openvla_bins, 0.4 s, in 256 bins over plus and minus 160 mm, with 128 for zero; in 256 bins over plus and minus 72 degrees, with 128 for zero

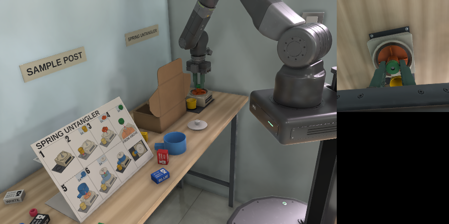R 149 -130 1341, 7 89 44, 79 22 -58, 26. Base. Camera 1321, -7 -90 -44

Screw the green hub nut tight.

128 128 128 132 178 152 42 128 128 128
